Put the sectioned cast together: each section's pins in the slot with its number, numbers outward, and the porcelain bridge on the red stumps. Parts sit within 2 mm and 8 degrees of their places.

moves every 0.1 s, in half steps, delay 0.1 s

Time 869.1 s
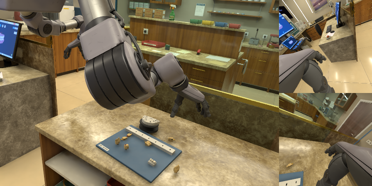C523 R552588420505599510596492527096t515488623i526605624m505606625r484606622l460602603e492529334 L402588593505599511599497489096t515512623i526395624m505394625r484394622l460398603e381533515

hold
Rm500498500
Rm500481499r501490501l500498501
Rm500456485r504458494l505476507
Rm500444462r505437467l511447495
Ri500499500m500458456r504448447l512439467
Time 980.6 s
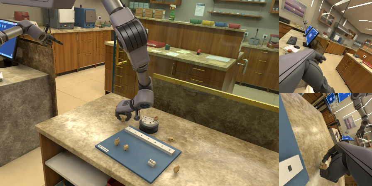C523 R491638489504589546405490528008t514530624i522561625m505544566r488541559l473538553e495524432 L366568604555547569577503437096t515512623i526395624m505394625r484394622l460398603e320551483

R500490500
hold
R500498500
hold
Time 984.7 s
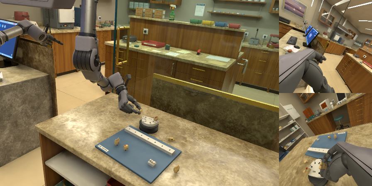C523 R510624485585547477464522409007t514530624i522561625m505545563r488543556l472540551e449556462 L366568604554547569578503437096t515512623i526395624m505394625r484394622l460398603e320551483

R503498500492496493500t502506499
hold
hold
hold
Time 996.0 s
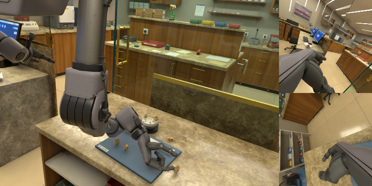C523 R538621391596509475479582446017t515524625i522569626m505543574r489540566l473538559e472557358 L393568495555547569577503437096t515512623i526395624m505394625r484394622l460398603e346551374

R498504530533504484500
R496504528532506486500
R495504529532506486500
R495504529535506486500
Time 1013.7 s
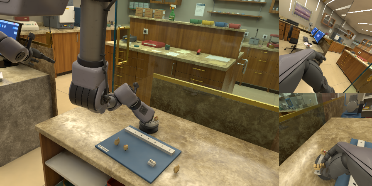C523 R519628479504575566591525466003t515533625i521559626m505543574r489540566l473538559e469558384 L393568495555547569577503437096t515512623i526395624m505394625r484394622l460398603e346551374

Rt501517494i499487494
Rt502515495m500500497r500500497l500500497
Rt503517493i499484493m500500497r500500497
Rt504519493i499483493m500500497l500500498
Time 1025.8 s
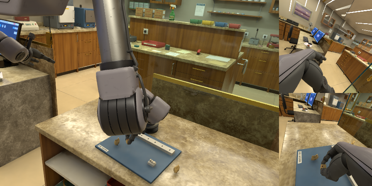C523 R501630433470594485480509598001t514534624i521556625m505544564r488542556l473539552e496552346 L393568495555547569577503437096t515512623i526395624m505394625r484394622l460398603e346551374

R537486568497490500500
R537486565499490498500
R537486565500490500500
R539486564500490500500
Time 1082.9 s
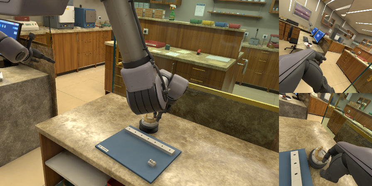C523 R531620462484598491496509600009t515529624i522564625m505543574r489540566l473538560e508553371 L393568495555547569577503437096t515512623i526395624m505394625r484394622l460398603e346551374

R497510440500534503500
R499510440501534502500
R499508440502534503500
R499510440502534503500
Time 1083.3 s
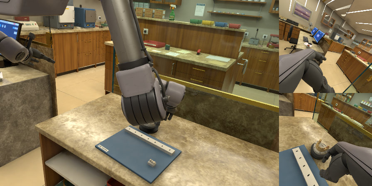C523 R531622451480598496521509597009t515529624i522564625m505543574r489540566l473538560e506552356 L393568495555547569577503437096t515512623i526395624m505394625r484394622l460398603e346551374

R499510440501534504500
R498510441501534504500
R498508438501534504500
R498508438502532503500
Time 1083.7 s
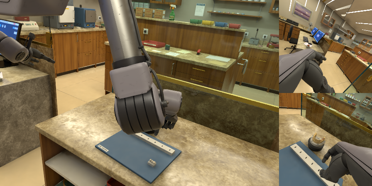C523 R530623438477597502544508590009t515529624i522564625m505543574r489540566l473538560e503549343 L393567495555547569577503437096t515512623i526395624m505394625r484394622l460398603e346551374

R498508438502532503500
R498508438504532505500
R498510438502532506500
R498510438502532506500
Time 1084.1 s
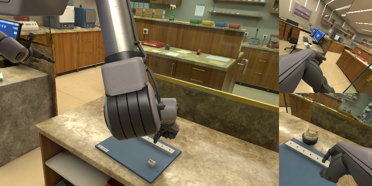C523 R530625426476597509563508577009t515529624i522564625m505543574r489540566l473538560e499544332 L393568495555547569577503437096t515512623i526395624m505394625r484394622l460398603e346551374

R498510438502532506500
R497508437502530506500
R498508438502530506500
R497508444502528506500
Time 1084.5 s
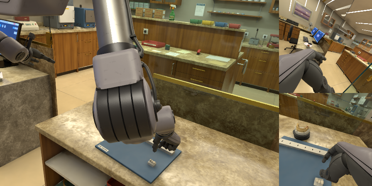C523 R529627413475595516578510562009t515529624i522564625m505543574r489540566l473538560e496539324 L393568495555547569577503437096t515512623i526395624m505394625r484394622l460398603e346551374

R498508448502526506500
R499504463502518503500
R500502477501512502500
R500502490
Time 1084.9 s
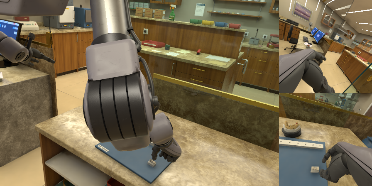C523 R529628404474594522587512548009t515529624i522564625m505543574r489540566l473538560e494535318 L393568495555547569577503437096t515512623i526395624m505394625r484394622l460398603e346551374

hold
hold
hold
hold
R498504507
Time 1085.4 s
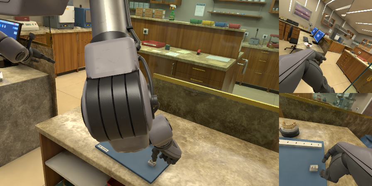C523 R529628402475594523588513545009t515529624i522564625m505543574r489540566l473538560e494534317 L393568495555547569577503437096t515512623i526395624m505394625r484394622l460398603e346551374

R494510512
R491520517501500502500
R487528520
R489530519
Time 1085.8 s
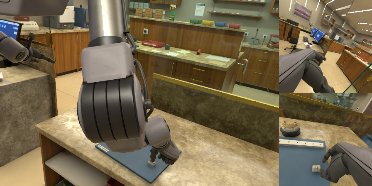C523 R528631404474594523588513546009t515529624i522564625m505543574r489540566l473538560e492537319 L393568495555547569577503437096t515512623i526395624m505394625r484394622l460398603e346551374

R491528515
R495520506
R497512502
R500506500
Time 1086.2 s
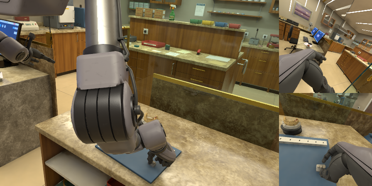C523 R526636407474594523588513545009t515529624i522564625m505543574r489540566l473538560e488541324 L393568495555547569577503437096t515512623i526395624m505394625r484394622l460398603e346551374

hold
hold
R500500500
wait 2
Rt501503500i500497500
Rt500504500i499496500
hold
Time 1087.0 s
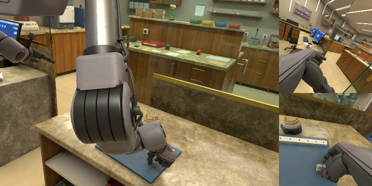C523 R526636407474594523588513545008t515530624i522563625m505543574r489540566l473538560e488542324 L393568495555547569577503437096t515512623i526395624m505394625r484394622l460398603e346551374

Rt500503500i500495500
Rt500503500i499495500
Rt500503500
Rt500503500i500495500
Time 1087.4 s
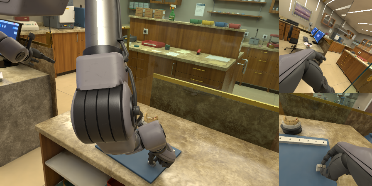C523 R526636407474594523588513545001t515535624i521557626m505543574r489540566l473538560e488542324 L393568495555547569577503437096t515512623i526395624m505394625r484394622l460398603e346551374

Rt500503500i499495500
Rt500504500i500497500
Rt501503499i500496498r500500499
Rt501509497i499491496m500500497r500500497l500500498
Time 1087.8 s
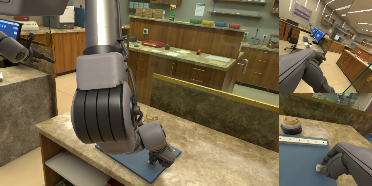C523 R526636407474594523588513545000t515536625i521554626m505543574r489540566l473538560e488542324 L393568495555547569577503437096t515512623i526395624m505394625r484394622l460398603e346551374

Rt502513495i499486493
Rm500500497r500500497l500500497
Rt502510497i499487495m500500497r500500497
Rt502505499i500492498m500500497l500500498
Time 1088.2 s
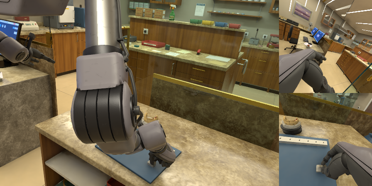C523 R526636407474594523588513545000t514538624i521554625m505543571r489540563l473538557e488542324 L393568495555547569577503437096t515512623i526395624m505394625r484394622l460398603e346551374

Rm500500497r500500497l500500498
R500498500m500500497r500500497l500500498
R500494500t502507498m500500497r500501497l500500498
R500486500
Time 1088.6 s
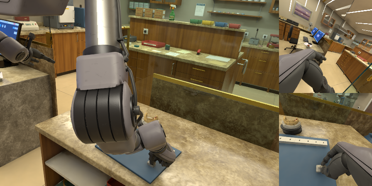C523 R526636407474594523588513545000t514537624i521553626m505544567r489540559l473538555e488542324 L393568495555547569577503437096t515512623i526395624m505394625r484394622l460398603e346551374

R500478500i500494497m500501498r500501499l500501498
R500476500
R500480500
R500488500
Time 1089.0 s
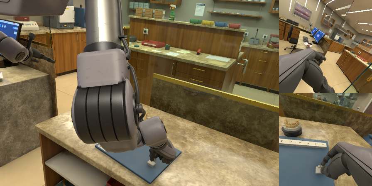C523 R526632407474594523588513545000t514537624i521553625m505544565r488541558l473539553e489540322 L393568495555547569577503437096t515512623i526395624m505394625r484394622l460398603e346551374

hold
hold
hold
R500498510500496500500
R500494520499490498500
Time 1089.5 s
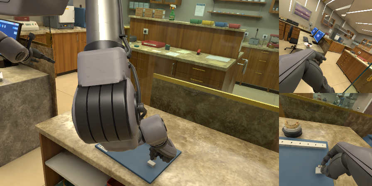C523 R526631407474594523588513546000t514537624i521553625m505545565r488541558l473539552e489539321 L393568495555547569577503437096t515512623i526395624m505394625r484394622l460398603e346551374

R499488538499482496500
R500484553498476494500
R500480566497470492500
R501480570497468492500
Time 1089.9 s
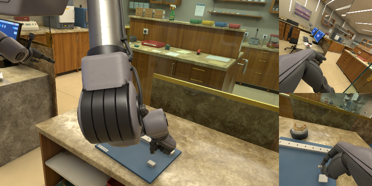C523 R526629416474595519581511557000t514537624i521553625m505545565r488541558l473539552e491542325 L393568495555547569577503437096t515512623i526395624m505394625r484394622l460398603e346551374

R500480568497466492500
R500482566496468495500
R502484562496468495500
R502484564496468495500
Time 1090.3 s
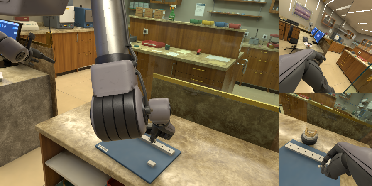C523 R526625429475596510566509574000t514537624i521553625m505545565r488541558l473539552e494546333 L393568495555547569577503437096t515512623i526395624m505394625r484394622l460398603e346551374

R502486562498470497500r500501499l500501500
R502486564498468497500
R505488562496468498500
R504488565497468500500
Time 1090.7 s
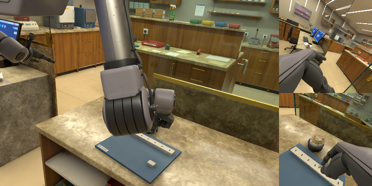C523 R527622440476597504551509586000t514537624i521553625m505545565r488542557l472539552e498551344 L393568495555547569577503437096t515512623i526395624m505394625r484394622l460398603e346551374

R504488565497468500500t502508498i499493498
R504490565497466500500t502507498
R506490564498466501500
R506492564498466504500i499492497m500500499
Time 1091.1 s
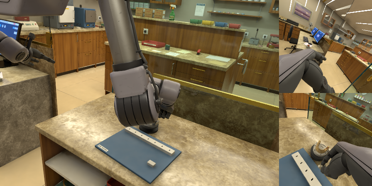C523 R528620455477597495526511596000t515538624i521554626m505545565r488542557l472540552e502554358 L393568495555547569577503437096t515512623i526395624m505394625r484394622l460398603e346551374

R507492562498466504500t502508497i499490496l500500499
R507494565498466504500t502506498i499493497
R510496565498466504500t502508497i499492496
R510498565498464507500t502510497i499491496m500500499
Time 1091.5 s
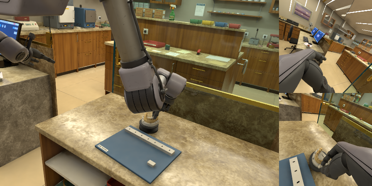C523 R529619468476596488502513599000t514537624i521553626m505545564r488542557l472540552e507554375 L393568494555547569577503437096t515512623i526395624m505394625r484394622l460398603e346551374

R510500563498464507500t502511496i499489495r500501499l500501499
R509502561500466507500t503513496i499488495
R508506557500470507500t504514495i499486494
R509508548499472506500t504515495
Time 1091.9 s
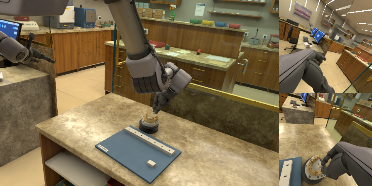C523 R531619480475595481477513596000t514538624i521553625m505545563r488543556l472540551e511549398 L393567495555547569577503437096t515512623i526395624m505394625r484394622l460398603e346551374

R505506536500478503500t504514495i499485494
R501504522500486503500
hold
Rt503509497i499490496
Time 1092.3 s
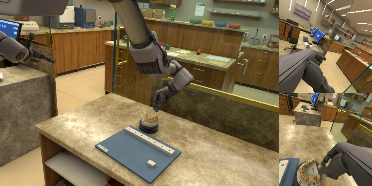C523 R532620487475594478464512592000t514538624i521553625m505545563r488543556l472540551e513540416 L393567495555547569577503437096t515512623i526395624m505394625r484394622l460398603e346551374

Rt503505498i499494497
Rl500500501
Rt503506498m500500501r500499501
Rl500499501
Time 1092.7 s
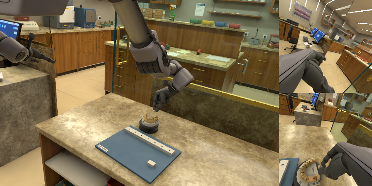C523 R532620487475594477463512592000t515537624i521553625m505545563r488543556l472540551e513539417 L393568495555547569577503437096t515512623i526395624m505394625r484394622l460398603e346551374

hold
hold
R499502486498500501500
R497504470496500501500
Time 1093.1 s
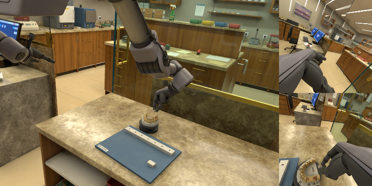C523 R532620487475594477463512592000t515537624i521553625m505545564r488542557l472540552e513540417 L393568495555547569577503437096t515512623i526395624m505394625r484394622l460398603e346551374

R496508455492498503500
R497508457492498506500
R500512470490500510500
R502514486490500510500
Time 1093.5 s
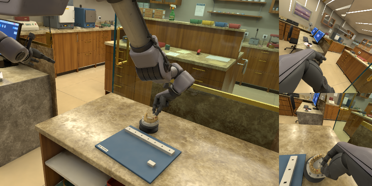C523 R532621478472592473462516591000t515537624i521553625m505545564r488542557l472540552e513543410 L393568495555547569577503437096t515512623i526395624m505394625r484394622l460398603e346551374

R499512498492500506500
R500508500
R499508498507500492500
R501504502515500486500
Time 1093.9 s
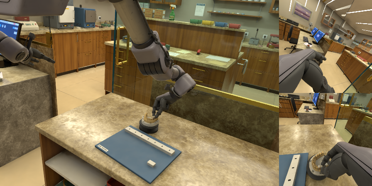C523 R532624477469590469462518591000t515537624i521553625m505545564r488542557l472540552e514540415 L393568495555547569577503437096t515512623i526395624m505394625r484394622l460398603e346551374

R499504498516500488500t502508498
R499504498511500491500t502507498
R500504500i499494498
R499506498
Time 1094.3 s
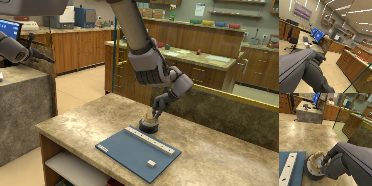C523 R532625477476594477463513592000t515537624i521553625m505545564r488542557l472540552e513545406 L393568495555547569577503437096t515512623i526395624m505394625r484394622l460398603e346551374

R500506500
hold
hold
R500502500t502508498i499492497
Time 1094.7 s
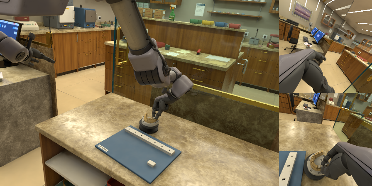C523 R532625477476594477463513592000t515537624i521553625m505545564r488542557l472540552e512545406 L393568495555547569577503437096t515512623i526395624m505394625r484394622l460398603e346551374

Rt502510497i499491496
Rt503512497i499489496m500500499r500501499l500501499
Rt503513495i499488495
Rt503515495i499487495
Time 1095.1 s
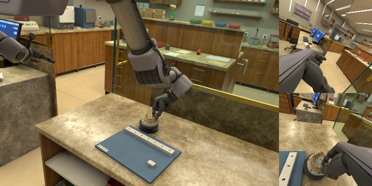C523 R532625477476594477463513592000t514537624i521553625m505545564r488543556l472540551e512545406 L393568495555547569577503437096t515512623i526395624m505394625r484394622l460398603e346551374

Rt502512496i499490496
Rt501504499i500496499
Rt500499500i500501500
hold
